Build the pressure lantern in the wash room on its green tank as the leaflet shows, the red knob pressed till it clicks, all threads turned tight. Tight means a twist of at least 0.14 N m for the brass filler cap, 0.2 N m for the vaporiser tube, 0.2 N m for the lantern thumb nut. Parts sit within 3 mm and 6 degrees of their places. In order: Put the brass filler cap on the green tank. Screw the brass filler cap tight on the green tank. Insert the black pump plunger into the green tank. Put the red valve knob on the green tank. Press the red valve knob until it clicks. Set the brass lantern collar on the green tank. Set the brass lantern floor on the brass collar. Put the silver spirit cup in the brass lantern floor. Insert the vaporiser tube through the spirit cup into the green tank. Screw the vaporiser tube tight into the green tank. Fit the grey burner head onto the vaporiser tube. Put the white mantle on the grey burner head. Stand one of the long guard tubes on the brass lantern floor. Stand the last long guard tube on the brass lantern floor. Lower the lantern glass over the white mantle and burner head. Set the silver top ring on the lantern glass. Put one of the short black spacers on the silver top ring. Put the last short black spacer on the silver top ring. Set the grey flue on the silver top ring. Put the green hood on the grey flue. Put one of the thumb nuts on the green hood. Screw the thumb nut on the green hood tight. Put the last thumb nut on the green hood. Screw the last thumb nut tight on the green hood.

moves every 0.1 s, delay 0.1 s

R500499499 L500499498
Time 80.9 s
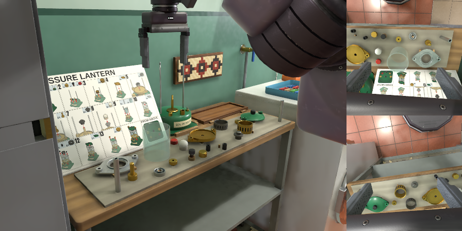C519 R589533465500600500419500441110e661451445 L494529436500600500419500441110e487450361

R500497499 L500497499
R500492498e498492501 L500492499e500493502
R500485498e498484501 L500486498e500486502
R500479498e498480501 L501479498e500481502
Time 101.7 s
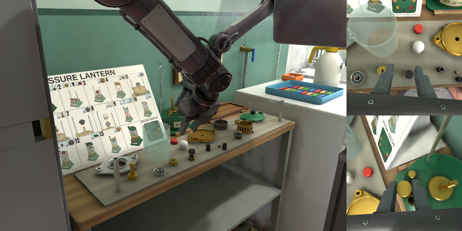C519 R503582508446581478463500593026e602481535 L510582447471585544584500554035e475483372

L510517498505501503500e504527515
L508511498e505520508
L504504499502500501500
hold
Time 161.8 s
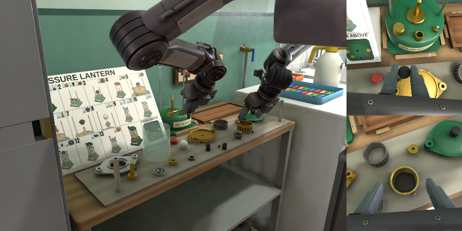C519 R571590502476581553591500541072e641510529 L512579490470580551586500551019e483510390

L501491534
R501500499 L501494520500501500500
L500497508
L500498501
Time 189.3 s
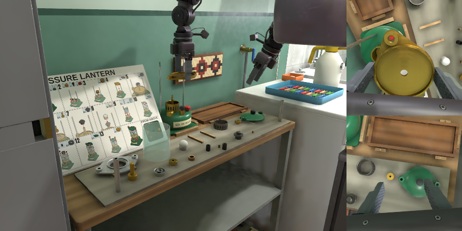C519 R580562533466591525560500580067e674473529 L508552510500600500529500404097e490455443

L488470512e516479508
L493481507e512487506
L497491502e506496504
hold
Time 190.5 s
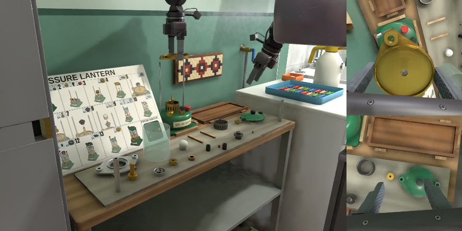C519 R580562533466591525560500580067e674473529 L502536518500600500529500404097e496445446

L495502509500501500500
L494503512
L495503511
L497503506
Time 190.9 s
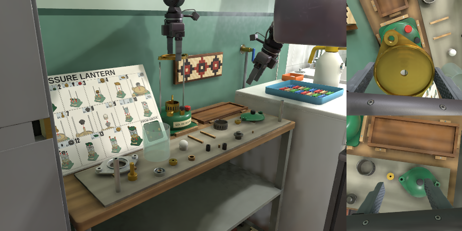C519 R580562533466591525560500580067e674473529 L500537522500600500528500404097e499446449

L499503500
L499506497
L500510497
L500518498
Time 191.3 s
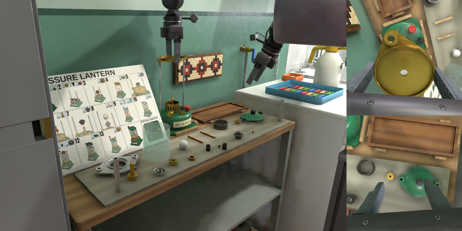C519 R580562533466591525560500580067e674473529 L499539524500600500528500404097e500448451

L500526499
L500533498
L500536498
L500537498
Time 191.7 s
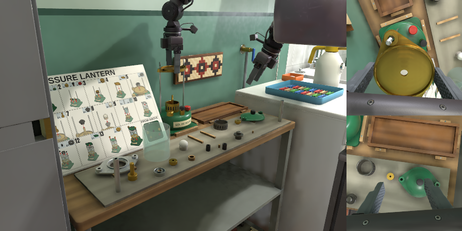C519 R580562533466591525560500580067e674473529 L499551524500600500528500404097e500455453

L501537498
L500537498
L500537498
L501533498
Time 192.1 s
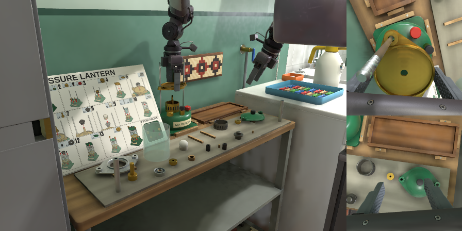C519 R580562533466591525560500580067e674473529 L499568524500600500528500404097e502465455

L500527498
L500519498
L500511498
L500504497
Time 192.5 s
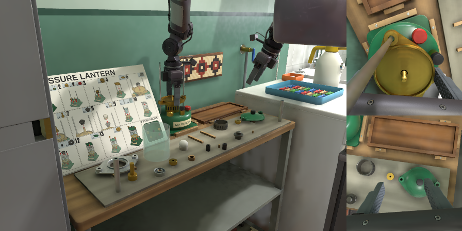C519 R580562533466591525560500580067e674473529 L499581524500600500528500404097e505474457

hold
hold
hold
L500501498500500500511
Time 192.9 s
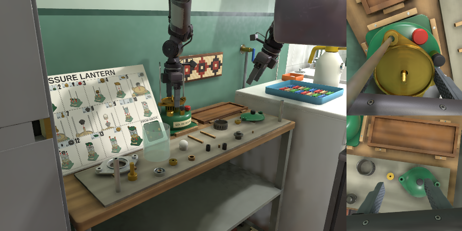C519 R580562533466591525560500580067e674473529 L499582524500600500528500404097e505475458

hold
hold
hold
hold
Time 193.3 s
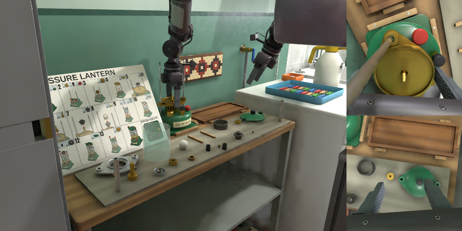C519 R580562533466591525560500580067e674473529 L499582524500600500528500404108e505475458

hold
L501494498
L500486498
L501477496
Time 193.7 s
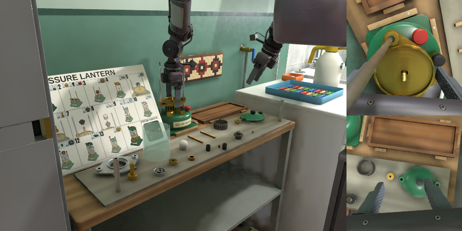C519 R580562533466591525560500580067e674473529 L499581524500600500528500404108e505475458

L503469494500498500500
L511466485501492498460e477482484
L522465472502483495460e463487469
L527467461504477493460e459490458
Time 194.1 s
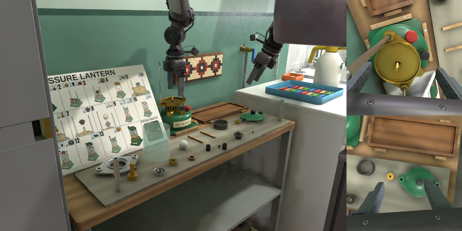C519 R580562533466591525560500580067e674473529 L503567520502600501537501407108e498466453

L527470453505473492500
L519480446506471492500
L505494442507471494460
L495506440508472496468
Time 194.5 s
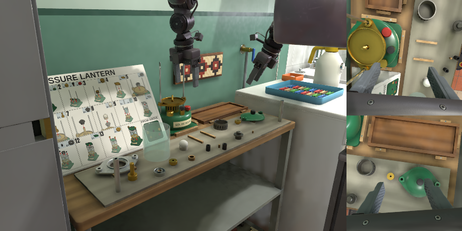C519 R580561533466591525560500580067e674473529 L512557499509599513571503430073e479463429

L489513441509474497500
L486517441509475498500
L484517441508475498500
L484516441508475498500
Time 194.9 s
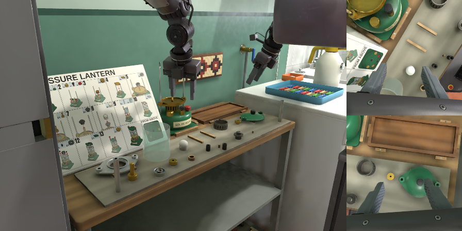C519 R580561533466591525560500580067e674473529 L506563473504595530593507465051e470470395

L484516442508475498500
L483516441509474498500
L483516441509474498500
L484520444509474498500
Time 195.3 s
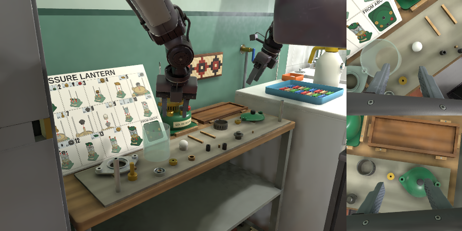C519 R580561533466591525560500580067e674473529 L499570447493591542600505505048e480473357

L484528449510472498500
L485536460509472500500
L487542474508474503500
L491541485507478504500
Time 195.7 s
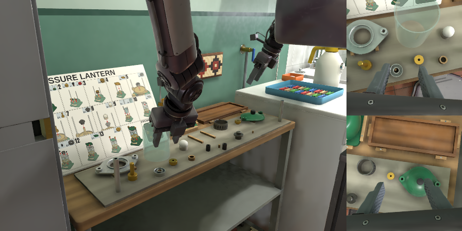C519 R580561533466591526560500580067e674473529 L492584427476585547589501545048e493470341

L496530494505485503500e478529533
L500517499503491502500e490522519
L502507500
hold
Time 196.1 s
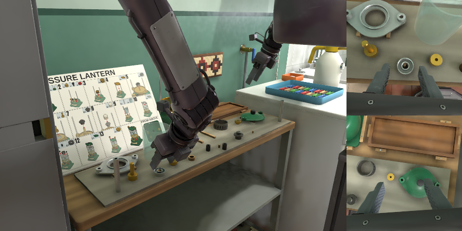C519 R580562533466591525560500580067e674473529 L490596424464581546578500562048e484480353

hold
hold
hold
hold
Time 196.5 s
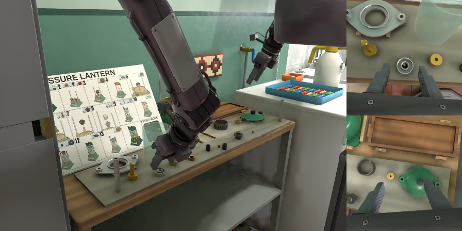C519 R580561533466591525560500580067e674473529 L490596424463581546578500562048e483481354

L501500502
hold
L500499501
hold
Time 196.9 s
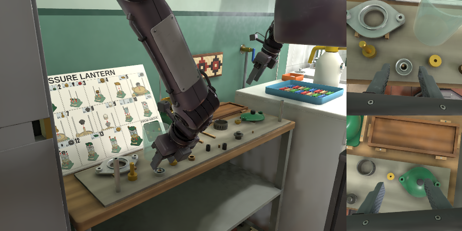C519 R580561533466591525560500580067e674473529 L490596425463581546578500562048e483481354

hold
L500500499
L498503503
L496507507
L495511507e498510507
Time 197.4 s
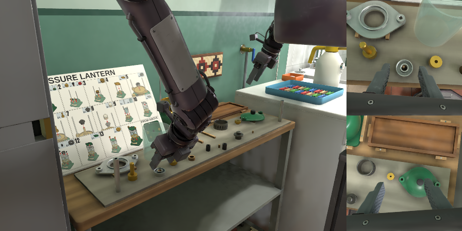C519 R580561533466591526560500580067e674473529 L490596426463581546578500562048e483482355

L496513504
L499512501
L500509500
L501505499
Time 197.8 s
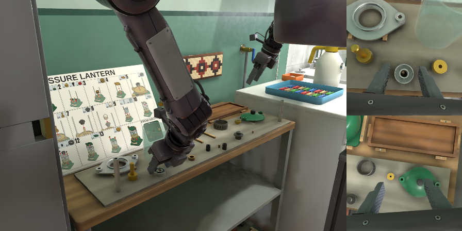C519 R580562533466591525560500580067e674473529 L488601428463581546578500562048e482486358

hold
hold
L501500499500500500482
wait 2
L501499500
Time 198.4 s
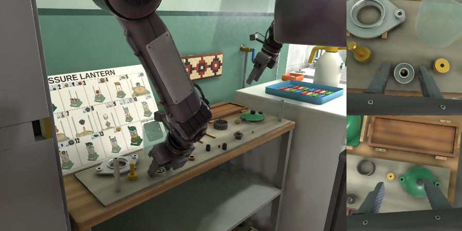C519 R580561533466591525560500580067e674473529 L488603428463581546578500562048e482487359

hold
hold
hold
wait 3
L500499498
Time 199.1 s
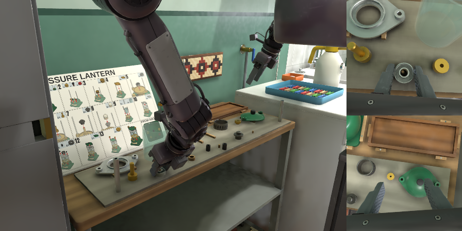C519 R580561533466591525560500580067e674473529 L488603428463581546578500562033e482487359

hold
L501500499
hold
hold
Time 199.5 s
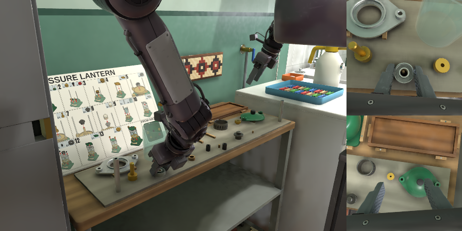C519 R580561533466591525560500580067e674473529 L488603428463581546578500562033e482487359

L501491499
L501481499
L501470499
L501460500
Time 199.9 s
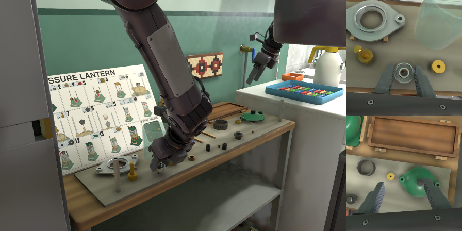C519 R580561533466591525560500580067e674473529 L488598428463581546578500562033e482484356

L501449500
L501442503
L503444516
L506453531
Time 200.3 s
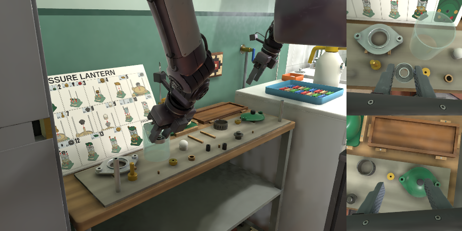C519 R580561533466591526560500580067e674473529 L488578428463581546578500562033e490469343

L508472546
L509490557
L510500561
L511502561e464533575
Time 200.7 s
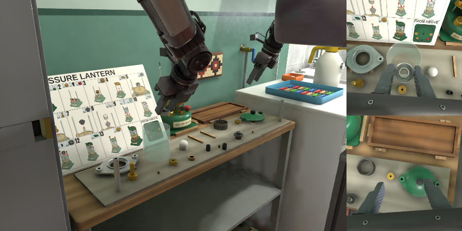C519 R580561533466591525560500580067e674473529 L492564451463581546578500562033e485473350

L511502560e473528582
L512501559
L513502559
L512503560
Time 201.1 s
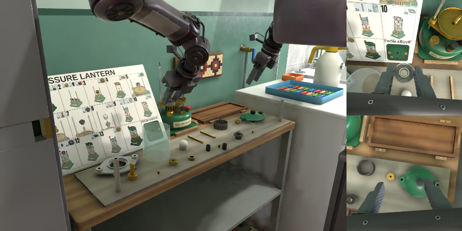C519 R580562533466591525560500580067e674473529 L496565479463581546578500562033e473487384

L512503560
L512502559
L511502555
L510501550
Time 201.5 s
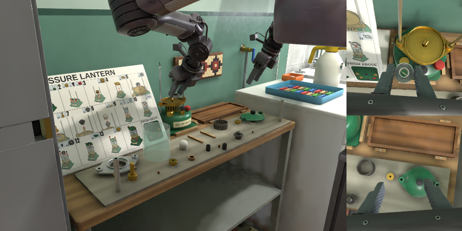C519 R580562533466591525560500580067e674473529 L501567506463581545578501562033e477495412

L508500536
L505500521
L501499509
hold
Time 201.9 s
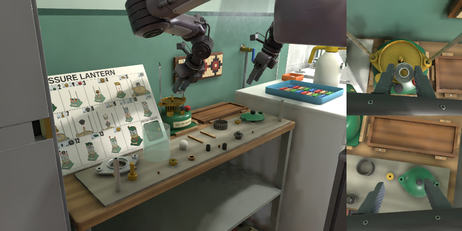C519 R580562533466591525560500580067e674473529 L504568521463581546578500562033e484497427

hold
L500500498
L500500499
L494501503
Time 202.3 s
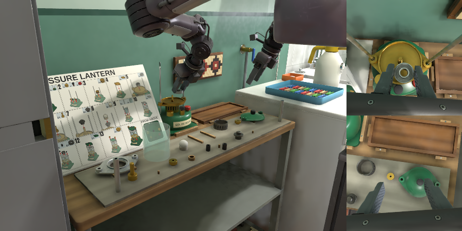C519 R580561533466591525560500580067e674473529 L504568521463581546578500562033e484497427

L488501507
L486501508
L487502507
L492503504
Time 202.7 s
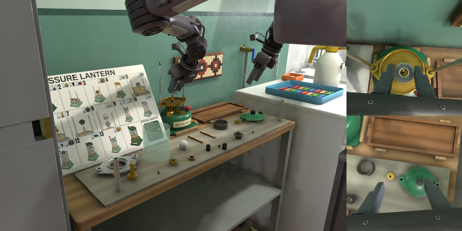C519 R580562533466591525560500580067e674473529 L499569524463581546578501562033e484496428

L498504501501500500500
L501505498
L500508498
L500512498
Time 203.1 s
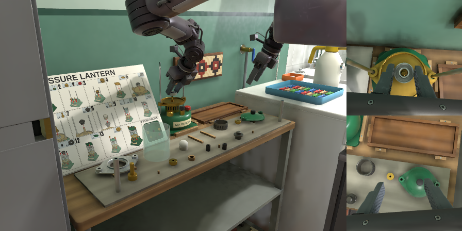C519 R580562533466591525560500580067e674473529 L498571525463581546578500562033e484496428

L500515498
L500513499
L500509499
L500504498
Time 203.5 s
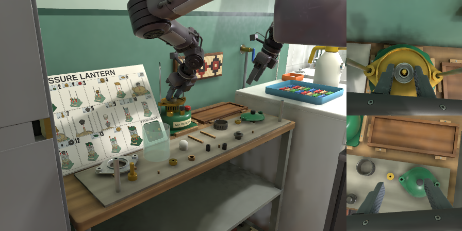C519 R580562533466591525560500580067e674473529 L498577525463581546578500562033e485498428

hold
L500500498
hold
L500500499500500500510
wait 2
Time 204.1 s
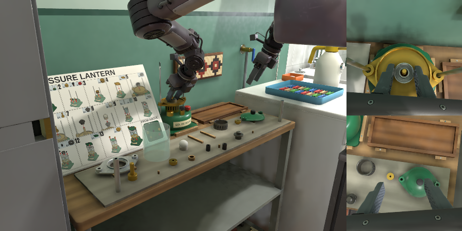C519 R580562533466591525560500580067e674473529 L498578525463581546578500562033e485498428

hold
L500498498
L503492495
L505487490
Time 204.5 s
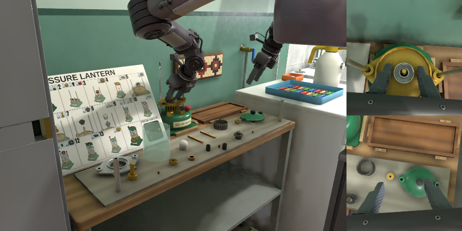C519 R580562533466591525560500580067e674473529 L498578525463581546578500562043e485498428

L504483481499501499500
L501483470497502498497e488491483
L493489457495504497500
L486495446493507497500
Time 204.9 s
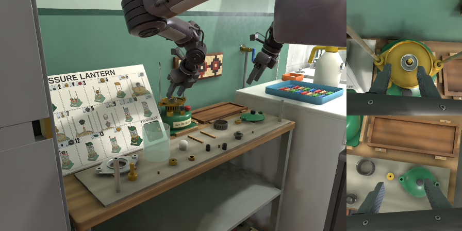C519 R580562533466591525560500580067e674472529 L499571517465582545579500561043e481496423

L482498440492507496500
L481499439491507495500
L482498440491508496500
L482498439492508496500
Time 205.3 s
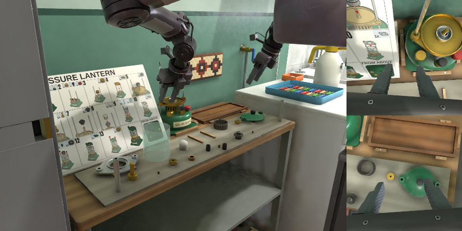C519 R580561533466591525560500580067e674472529 L492570492474589538585502552040e474490401

L482498439492507496500
L482498439491507496500
L482498440491507496500
L482498440492507496500
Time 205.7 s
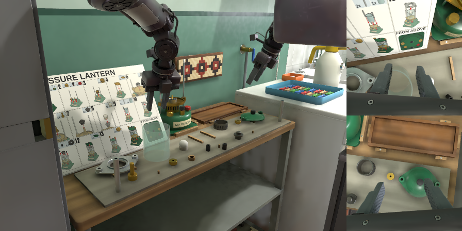C519 R580561533466591525560500580067e674472529 L484569466483594529591503542040e474482377

L483498440492507496500
L483499441491508495500
L483508442490508495500
L485519446490509496500
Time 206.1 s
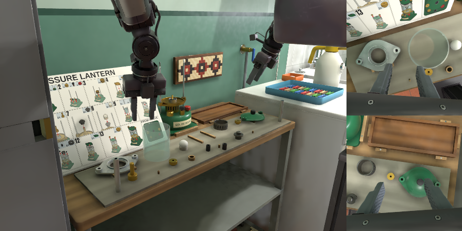C519 R580561533466591525560500580067e674472529 L476568439493598518595502530040e480474357

L489532460490509497500
L494540476490508498500
L498534490493505499500
L500522497496503500500
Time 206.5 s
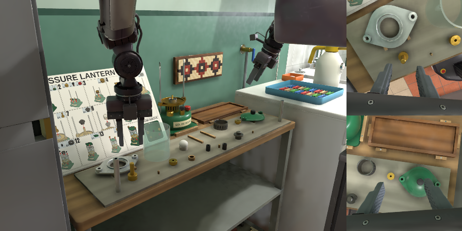C519 R580561533466591526560500580067e674473529 L470582421499600504598500517040e481475355

L501509499
L502501499
hold
hold
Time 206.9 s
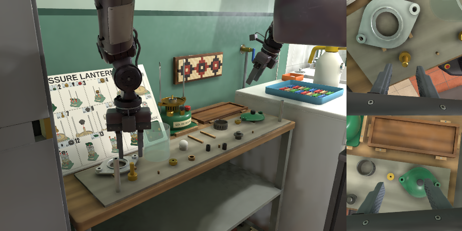C519 R580561533466591525560500580067e674472529 L470588420500600500599500515040e480478358

L501506500
L501512501500500499500
L501514500
L501514501e496505510
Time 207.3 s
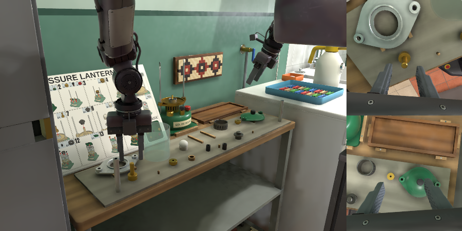C519 R580561533466591525560500580067e674473529 L470591420500600500599500515040e479479360

L501515499e496504510
L501515500
L501515499
L501514500
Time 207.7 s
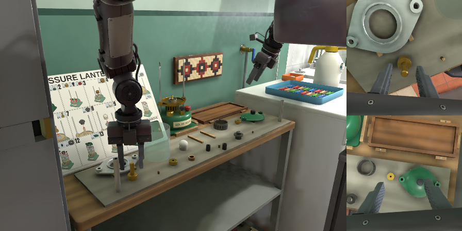C519 R580561533466591525560500580067e674472529 L470598421501600500599499515040e478481363

L501513500
L501511499
L501507499
hold
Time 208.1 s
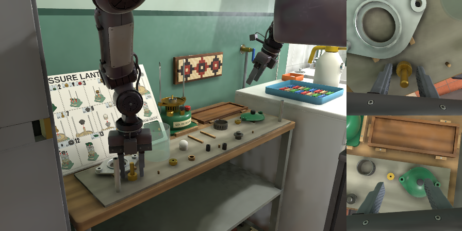C519 R580561533466591525560500580067e674472529 L470604421501600500599499515040e478484366

hold
L501499500500500501480
hold
L501499499500500500500
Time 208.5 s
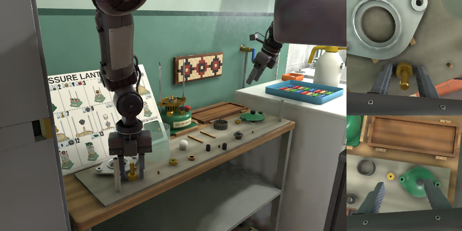C519 R580561533466591525560500580067e674472529 L470604421500600500599500515040e478484366

L501499499
hold
hold
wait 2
R499504494500500501465 L501491500
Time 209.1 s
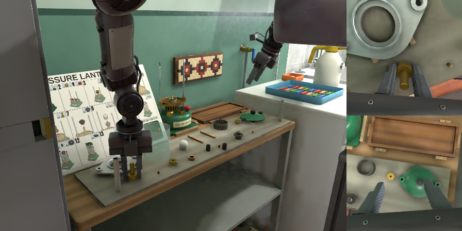C519 R580561533466591525560500580067e674472529 L470604421500600500599500515026e478484366

R495509486501500502500 L501482500
R490516474502500503500 L500471499500502500500
R486523463503500504500 L501461500500505500500
R483528456503500504500 L503450505500510500500
